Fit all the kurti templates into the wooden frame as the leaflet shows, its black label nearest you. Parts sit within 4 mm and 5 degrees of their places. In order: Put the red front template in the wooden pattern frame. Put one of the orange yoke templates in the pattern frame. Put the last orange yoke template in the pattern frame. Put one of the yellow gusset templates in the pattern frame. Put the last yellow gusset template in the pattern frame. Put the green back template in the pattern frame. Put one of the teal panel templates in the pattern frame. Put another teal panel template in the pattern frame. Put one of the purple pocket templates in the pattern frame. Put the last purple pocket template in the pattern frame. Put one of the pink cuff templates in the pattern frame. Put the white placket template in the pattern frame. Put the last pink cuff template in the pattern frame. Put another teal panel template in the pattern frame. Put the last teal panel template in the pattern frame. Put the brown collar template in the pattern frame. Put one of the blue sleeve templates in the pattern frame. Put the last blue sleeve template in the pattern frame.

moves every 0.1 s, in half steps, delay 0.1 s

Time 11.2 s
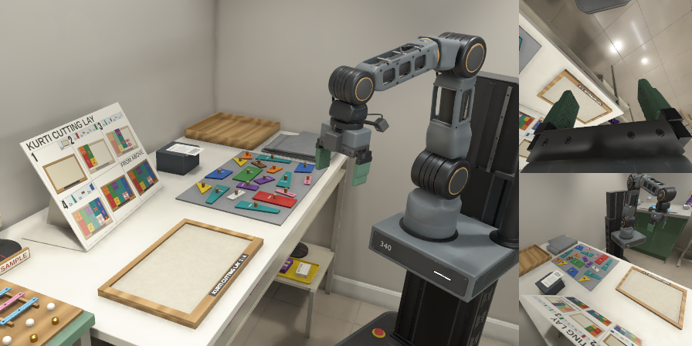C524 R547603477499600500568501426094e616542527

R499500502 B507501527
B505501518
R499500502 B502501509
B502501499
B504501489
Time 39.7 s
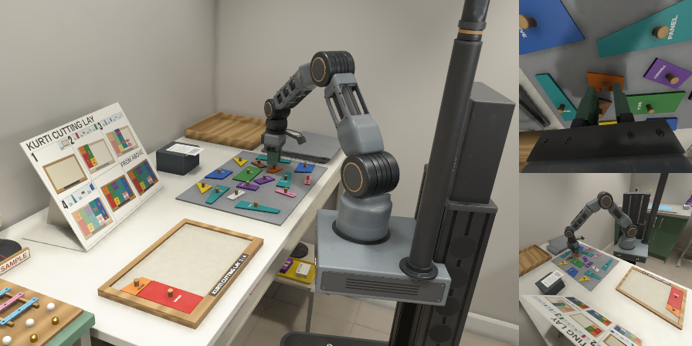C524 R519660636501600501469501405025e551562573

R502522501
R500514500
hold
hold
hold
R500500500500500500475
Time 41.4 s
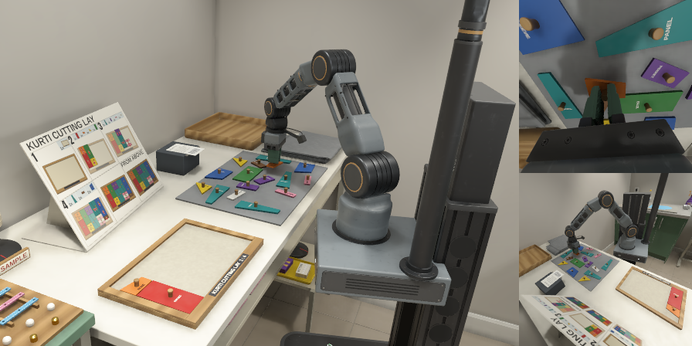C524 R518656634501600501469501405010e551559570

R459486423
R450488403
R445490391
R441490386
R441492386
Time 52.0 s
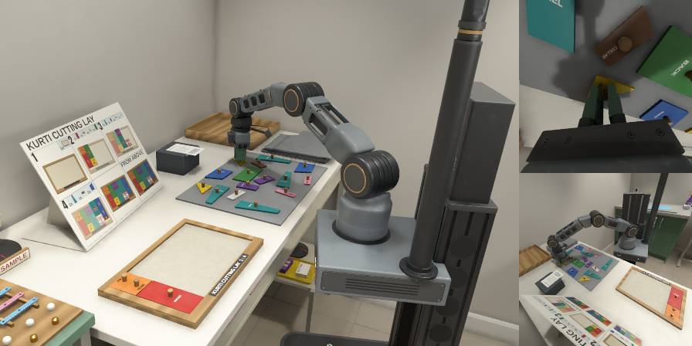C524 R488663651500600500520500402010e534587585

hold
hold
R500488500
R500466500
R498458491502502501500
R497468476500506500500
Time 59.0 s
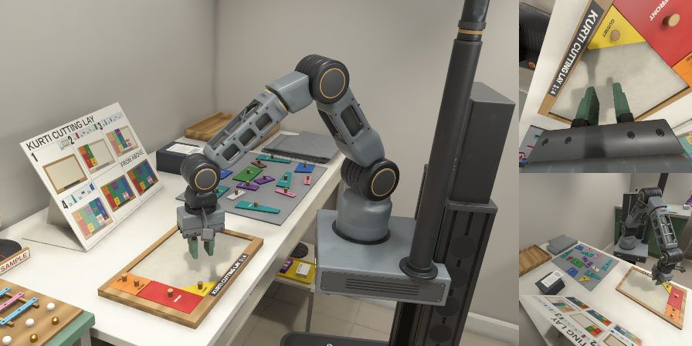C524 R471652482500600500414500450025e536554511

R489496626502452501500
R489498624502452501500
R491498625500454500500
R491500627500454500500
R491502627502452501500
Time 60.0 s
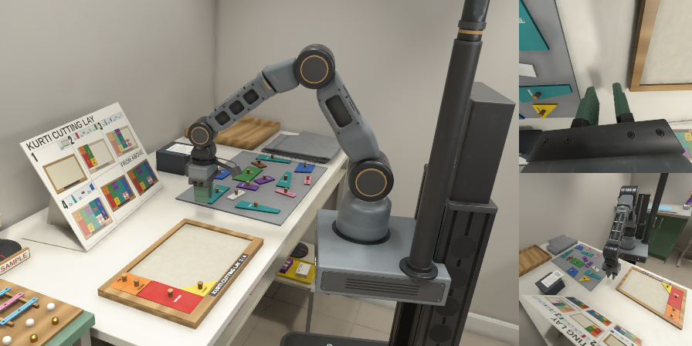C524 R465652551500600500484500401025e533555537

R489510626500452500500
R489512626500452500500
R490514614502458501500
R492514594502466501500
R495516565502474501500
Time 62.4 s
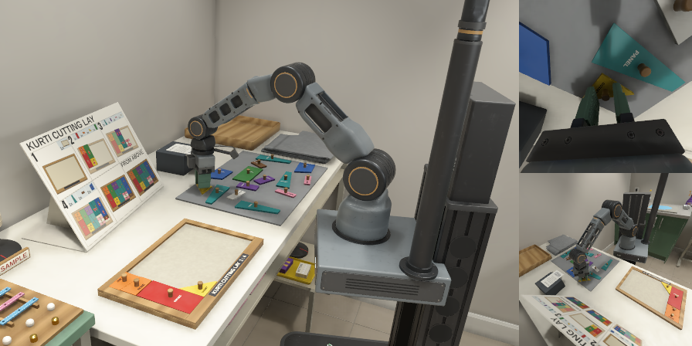C524 R460663591500600500537500407025e523569555

hold
hold
hold
hold
hold
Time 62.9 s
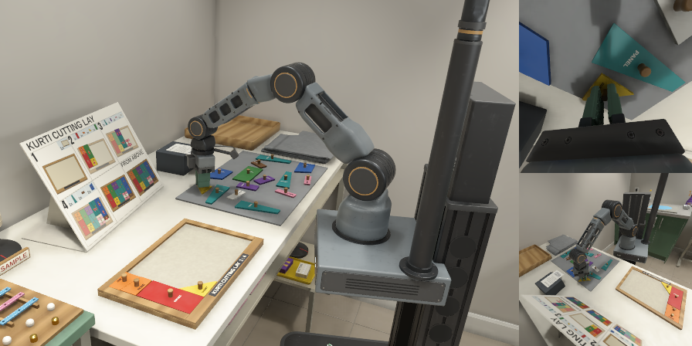C524 R460663591500600500537500407010e523569555

R500486500
R500464500
R500458492500496500500
R503468478500490500500
R503480457500484500500
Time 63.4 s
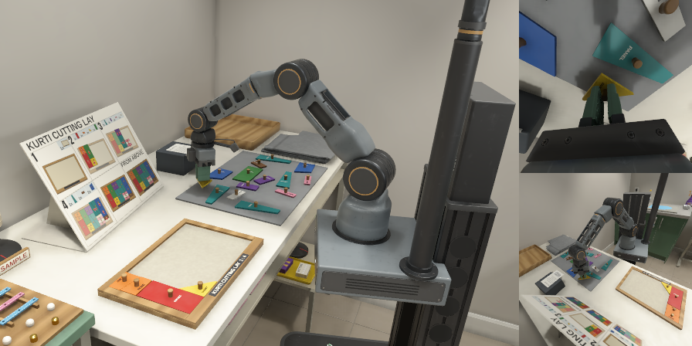C524 R460655588499600500541500409010e526565553

R504482432500474500500
R504484409500466500500
R506486391500462500500
R506488383500458500500
R506490383500458500500
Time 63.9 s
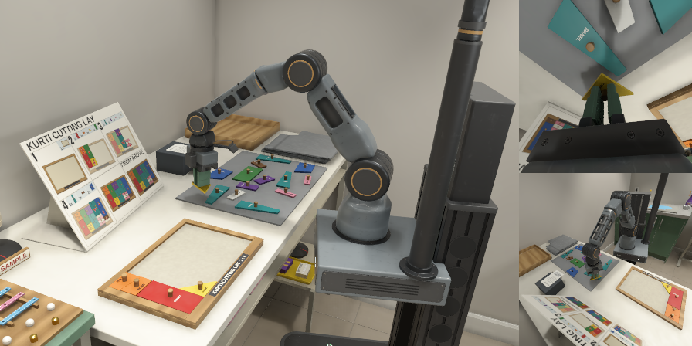C524 R462652563499600501567501425010e531557541

R507492381498458499500
R507494381498456499500
R507494381498456499500
R507496381498458499500
R507496381500458500500
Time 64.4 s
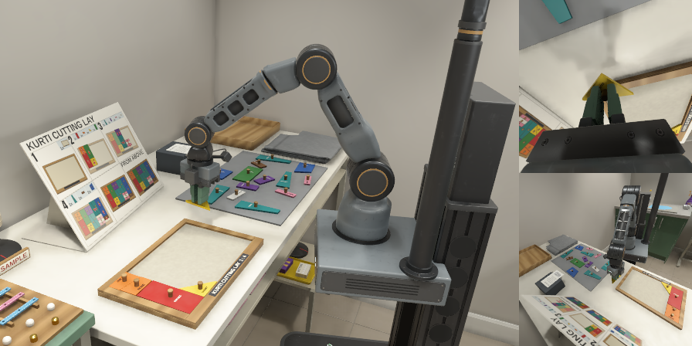C524 R464650531499600500591501458010e535553528

R505498380500458500500
R505498380498458499500
R506500383498458499500
R506502383498456499500
R505504380498456499500
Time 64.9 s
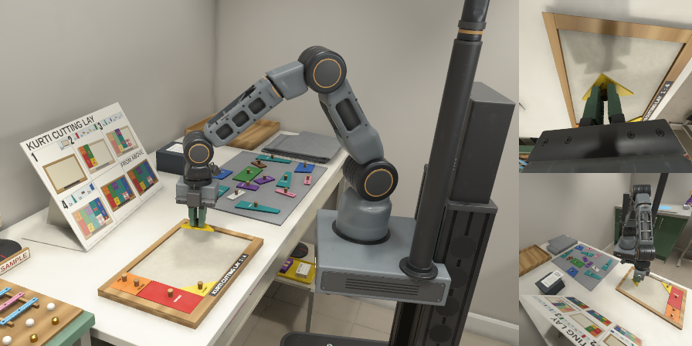C524 R467650495500600500600500502010e535553516

R505504380500458500500
R505506380500458500500
R503510392498462499500
R504512411498468499500
R502512438498476499500
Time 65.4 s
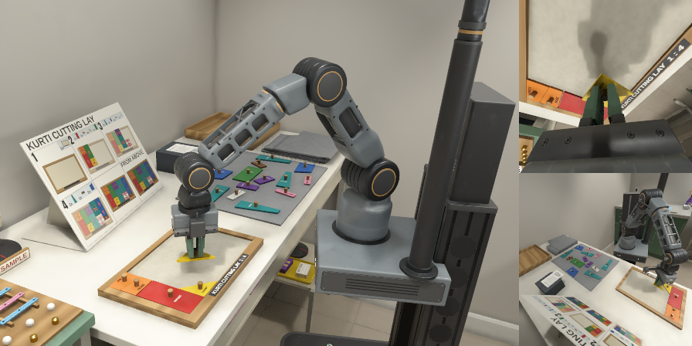C524 R468652469500600500594500533010e533558503

R501512463498486499500
R501520482499492502500
R500534494
R498532499500500500500
R499516502
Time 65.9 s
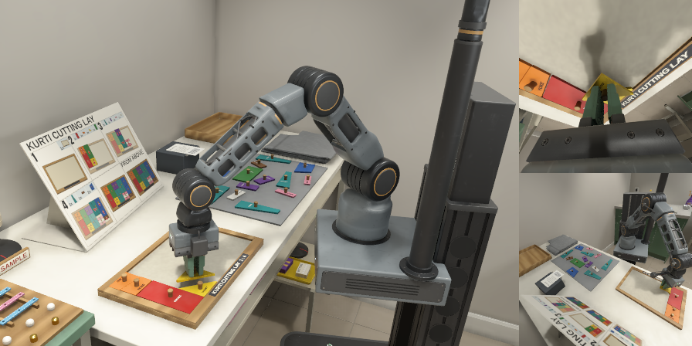C524 R468658463500600500591500541010e530562499

hold
hold
hold
R502502501
hold
R502504499
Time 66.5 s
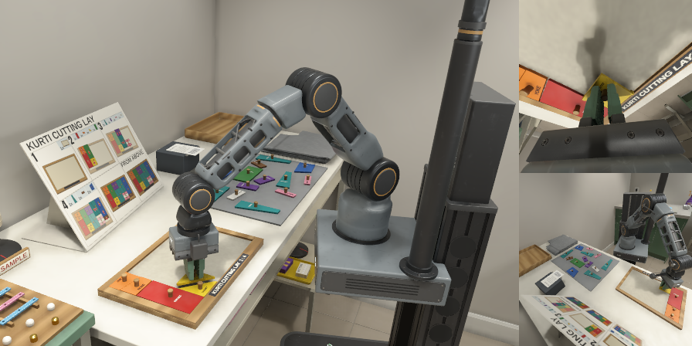C524 R469659463500600500591500540010e530562499

R502508501
R502510501
R501506498
R499506498
R499506498
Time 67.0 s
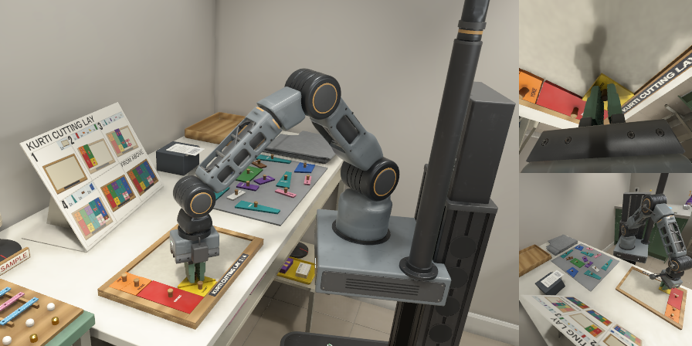C524 R469661463500600500591500540010e529563499

hold
R500502500
hold
hold
R500500500500500500515
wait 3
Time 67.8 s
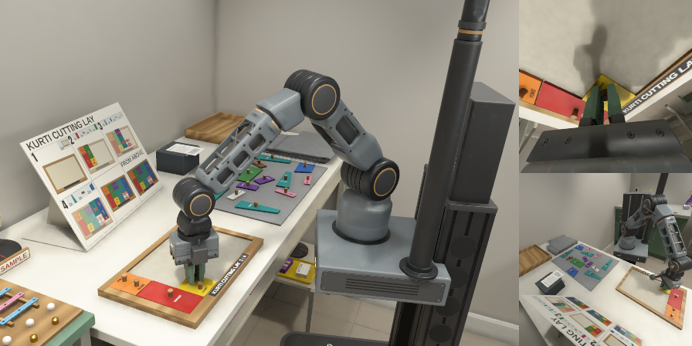C524 R469661463500600500592500540012e529563498

hold
hold
R500496500
R500480500
R501464502
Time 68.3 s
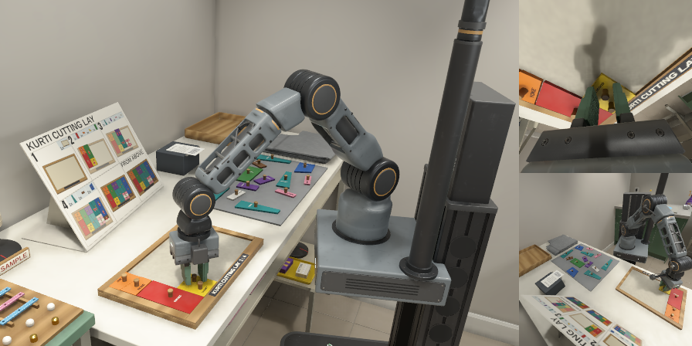C524 R469659463500600500592500540025e530562499

R504466516
R506478535500502500500
R511486562500506500500
R516488584500506500500
R519488604500508500500
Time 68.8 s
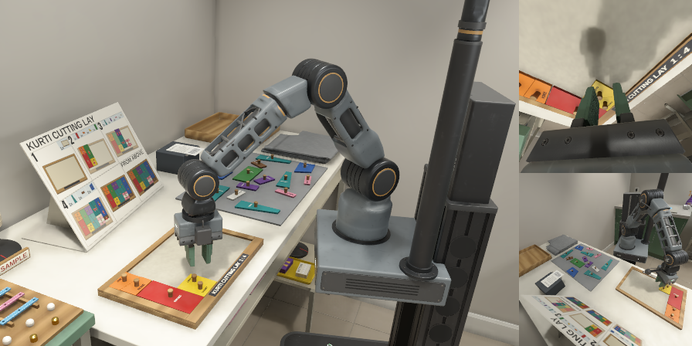C524 R471654476499600500593501538025e535556506

R521490617500508500500
R524494622500508500500
R523496624501508498500
R523496624502508499500
R523496624502510501500
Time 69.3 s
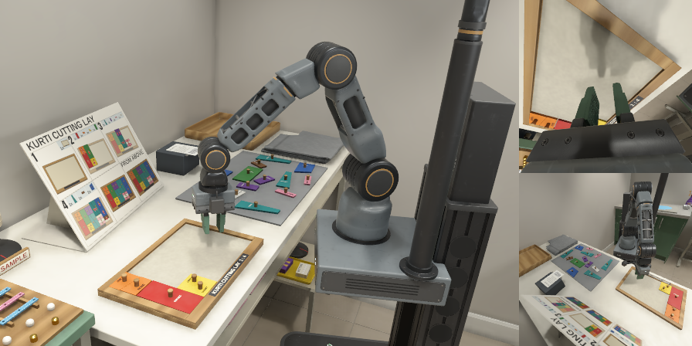C524 R477652512500600499596501529025e542549520

R523498624502510501500
R523500624501508498500
R523500624501508498500
R522500626502508501500
R522500626502508501500
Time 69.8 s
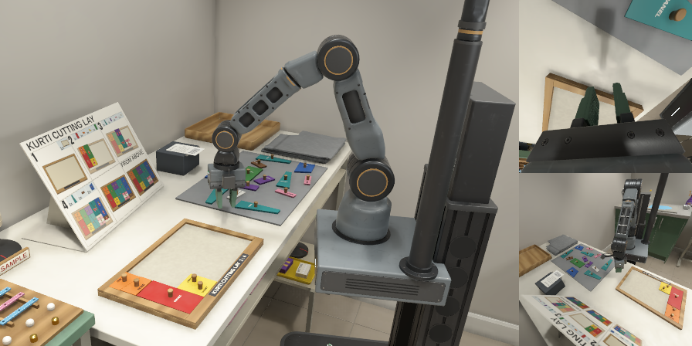C524 R483651542500600499598500522025e547547531

R520502625502508501500
R521504623502508501500
R521504623502510499500
R520504625502510499500
R522506626500508500500
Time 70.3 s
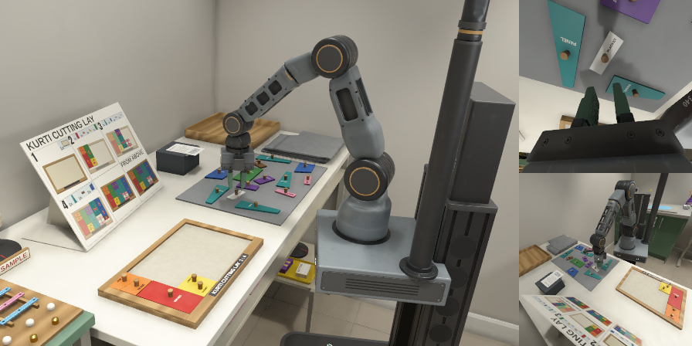C524 R489652579500600500599500513025e546549543

R522506626500508500500
R520506627502508499500
R520510625502508499500
R521512623502508501500
R518514606502508501500
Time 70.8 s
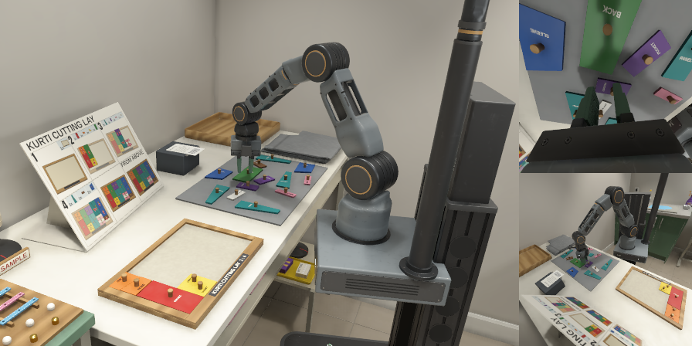C524 R495654609500600499600500506025e543556559

R513514581502506501500
R507514552
R505512533500502500500
hold
hold
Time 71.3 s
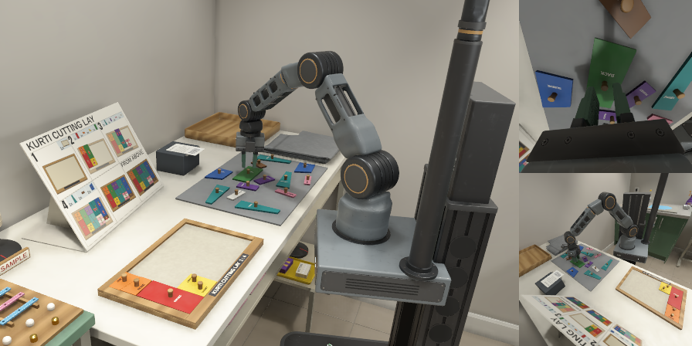C524 R497658623500600499600500503025e542562567

hold
hold
R499500502
R499506502
R498516499502500499500
R496522499
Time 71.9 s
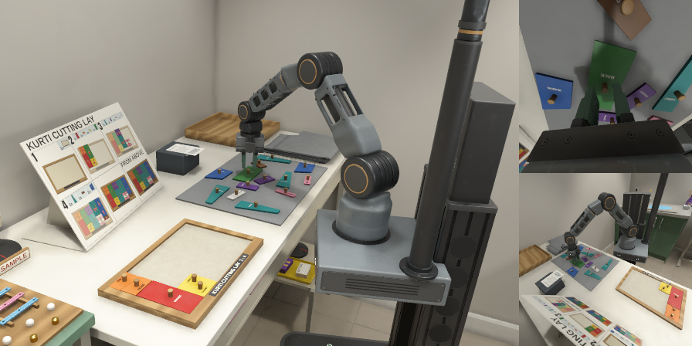C524 R497659623500600500600500503025e541562568

R498522499
R500518500
hold
hold
R500500500
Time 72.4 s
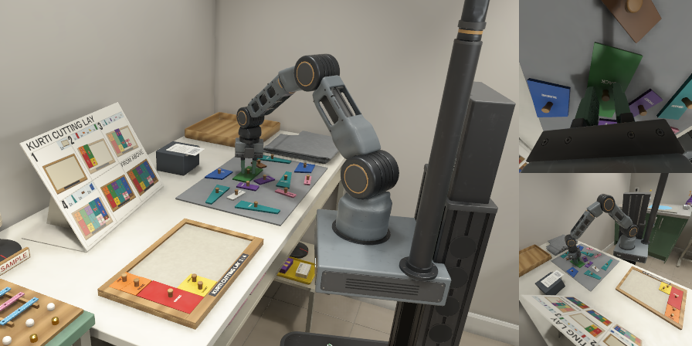C524 R496663623500600501600500503025e540564569

hold
R500500500500500500475
hold
hold
hold
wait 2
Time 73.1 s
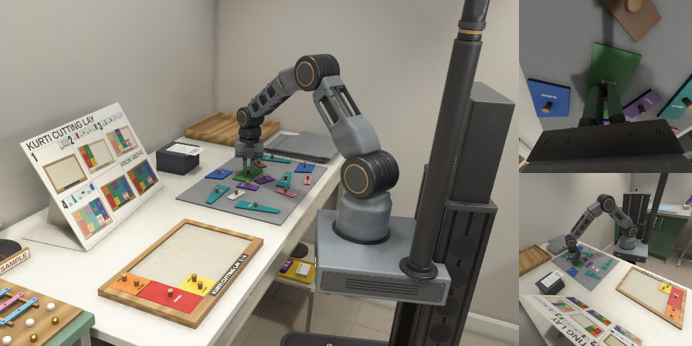C524 R496663623500600501600500503010e540564569

R500488500
R500466500
R498456491500502500500
R494468477500508500500
R484480456500514500500
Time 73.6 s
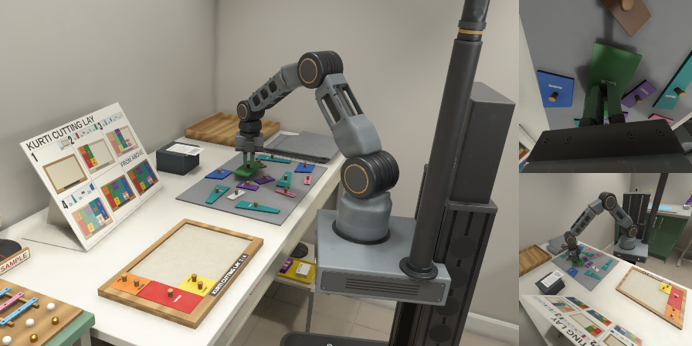C524 R496656621500600501600500500010e542560565

R477486432500520500500
R471486410500526500500
R465488393498532499500
R462488384498534499500
R461490381498534499500
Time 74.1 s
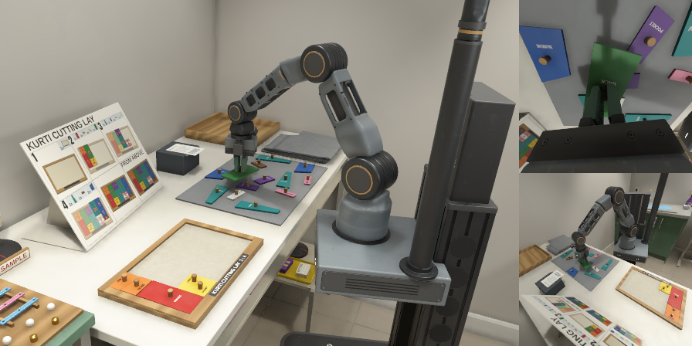C524 R488652596500600501597500475010e542553552

R461492381498534499500
R461494381500534500500
R461494381500534500500
R463494382498536499500
R461496381498536499500
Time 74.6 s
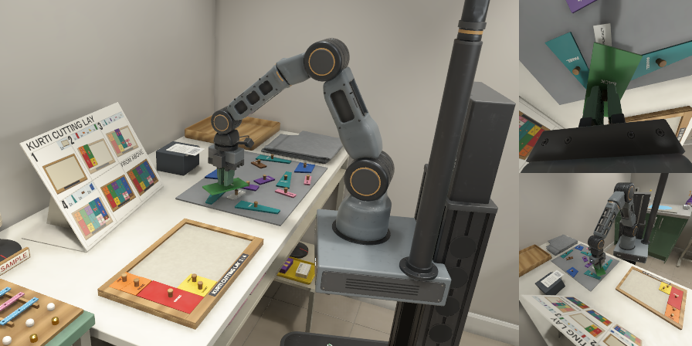C524 R477650560501600501581500442010e542550539

R461498381498534499500
R461498381500534500500
R461498381500534500500
R459498381498534499500
R459500381498534499500
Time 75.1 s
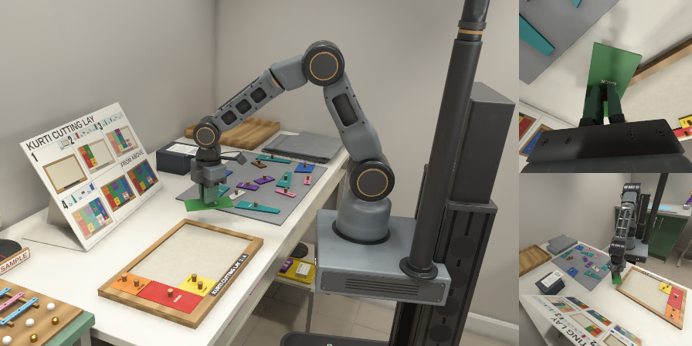C524 R467649531501600501561500421010e537551528

R461500381500534500500
R459500381499536502500
R459502381498536501500
R459504381498534499500
R459506381500534500500
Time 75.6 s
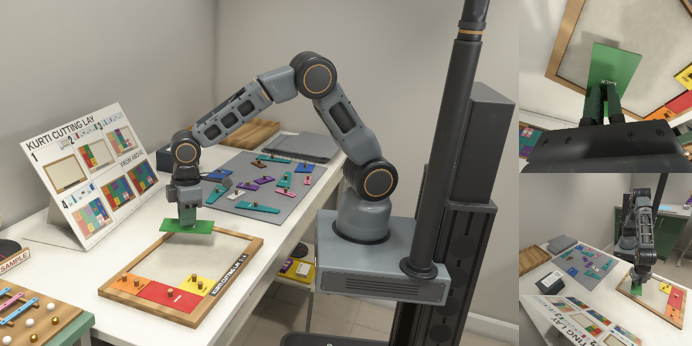C524 R457650498501600500533500405010e529558515

R459508381500534500500
R464510391498532499500
R468512411498526501500
R477512437499518502500
R486512462500512500500
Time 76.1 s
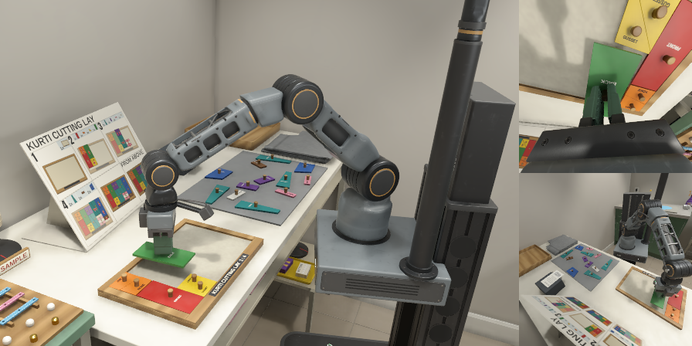C524 R449652472501600500507500400010e521569503

R491520481
R495534494
R498534499
R500516500500502500500
R500502500
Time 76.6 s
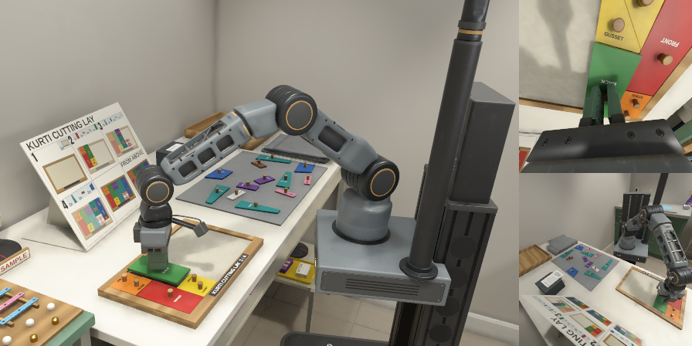C524 R448659470501600500504500400010e518573501

hold
hold
R499500502500498500500
R499502504
R499504504
R499508502
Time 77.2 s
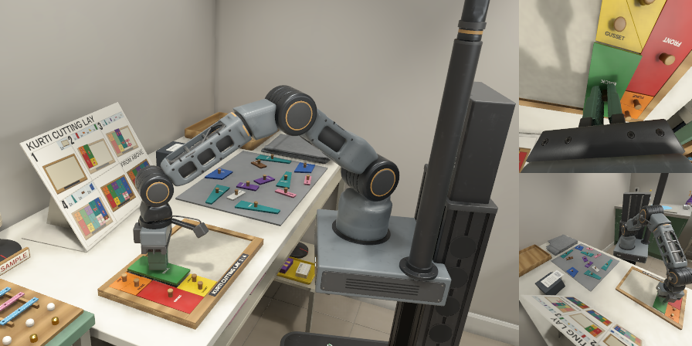C524 R448659470501600500504500400010e518573501

R498508499
R498506499
R500506500
R500506500
R500504500
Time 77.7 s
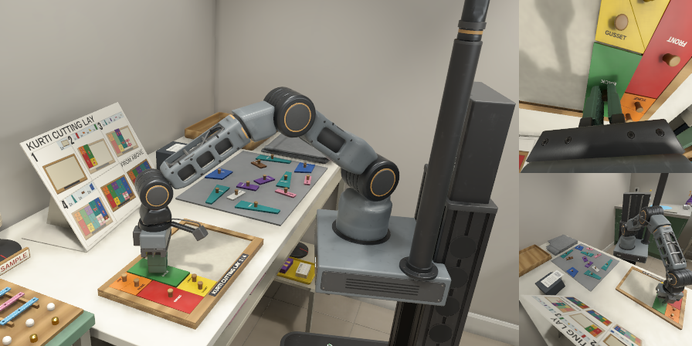C524 R447661470501600500504500400010e517574500

R500502500
hold
hold
R500500500500500500515
hold
hold
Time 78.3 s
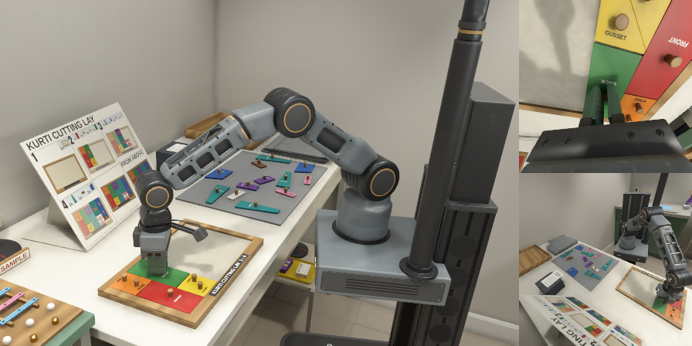C524 R447661470501600500504500400016e517574500

hold
hold
hold
R500490500
R500470500
R504462507
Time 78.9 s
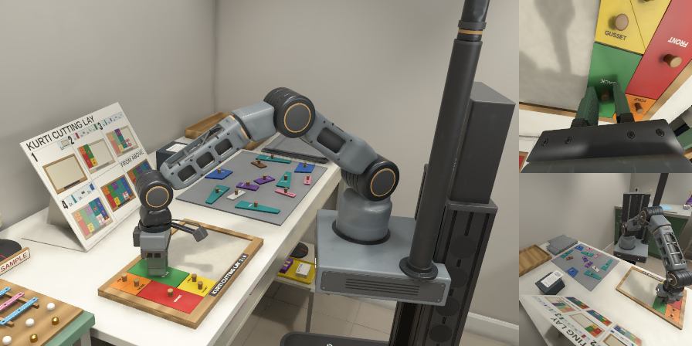C524 R447660470501600500504500400025e518573501

R513470521
R525482543
R537486565
R550488584
R560490600
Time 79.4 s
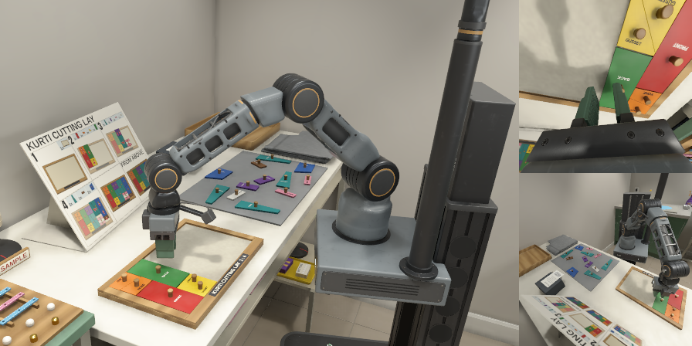C524 R454653481501600500504500400025e525562508

R563492609
R564494612
R564496612
R565496610
R564498612
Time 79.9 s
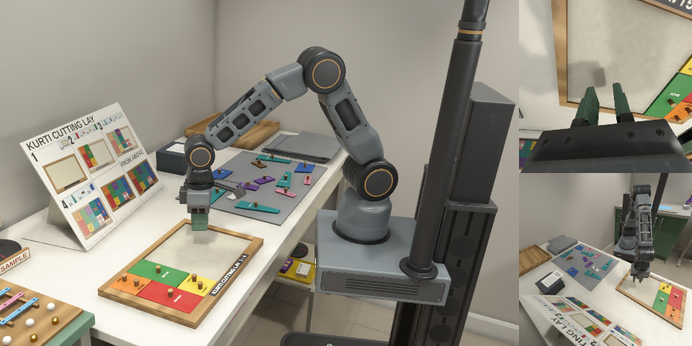C524 R471652511500600500504499400025e539550522

R564498612
R564500612500502500500
R562500611
R562502611
R564502612
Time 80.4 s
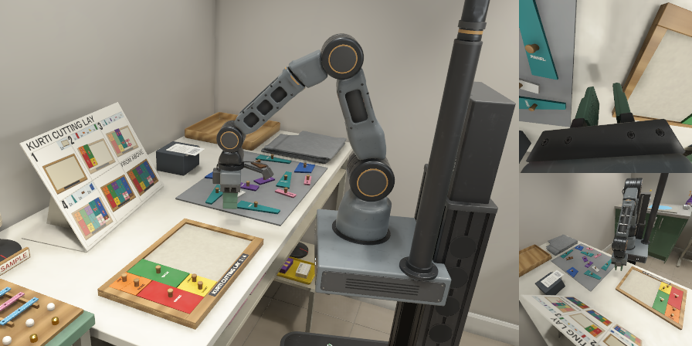C524 R488651541500600499504499400025e552545531

R564502612
R562502611
R562504613
R564504613502500501500
R564506613
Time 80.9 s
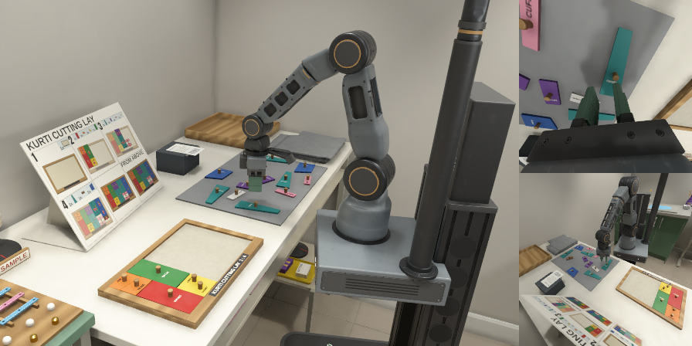C524 R505652571500600499504499400025e558544539

R562506613
R562508613
R564510613
R558512603
R547514585
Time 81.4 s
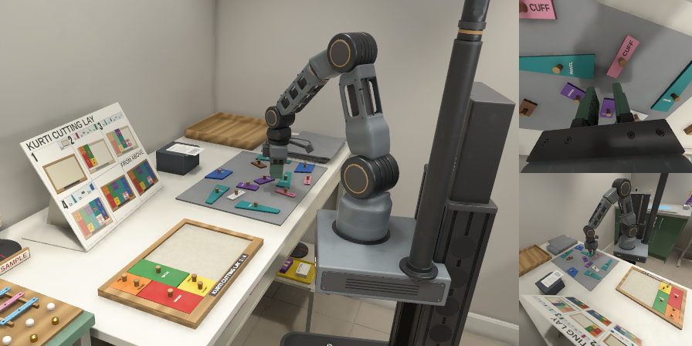C524 R522654601500600499503499400025e558547552

R533514562
R519512539
R508510521502502501500
R503504509
hold
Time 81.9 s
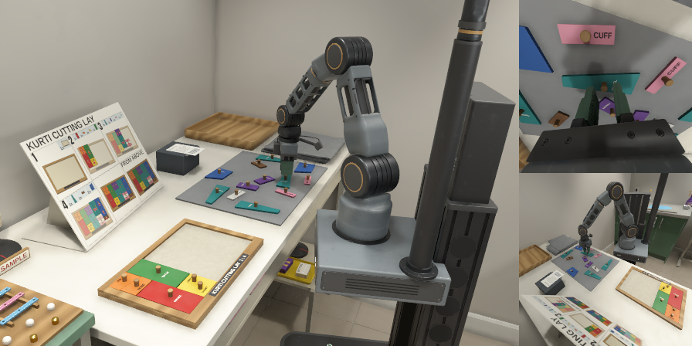C524 R529658613500600500503500400025e558550558

R500500500
hold
R498506499
R498514499501500498500
R498520501
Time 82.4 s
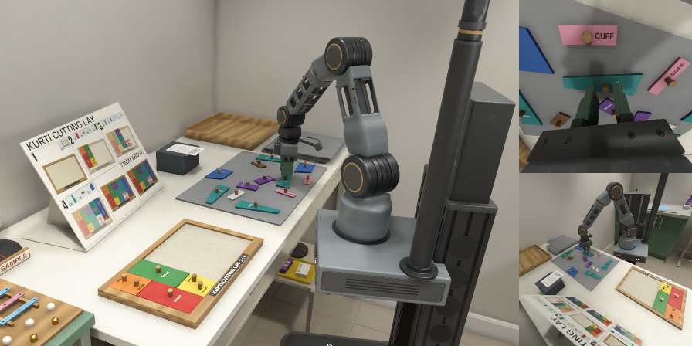C524 R529659613500600500503500400025e558550559

R498522501
R500518500
R501510498
R500502500
hold
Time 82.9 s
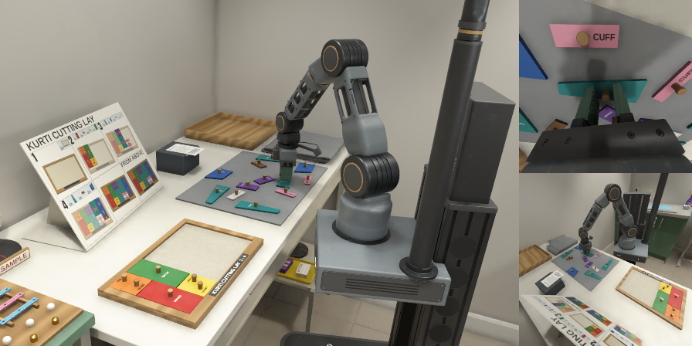C524 R529663613501600500503500400025e556552561

hold
R500500500500500500475
hold
hold
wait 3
R500486500
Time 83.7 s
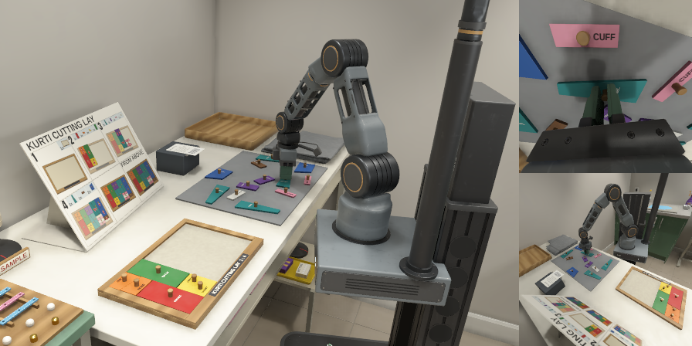C524 R528663613501600500503500400010e556552561

R500464500
R496458493500496500500
R490470478500492500500
R482480457500486500500
R470484432500478500500
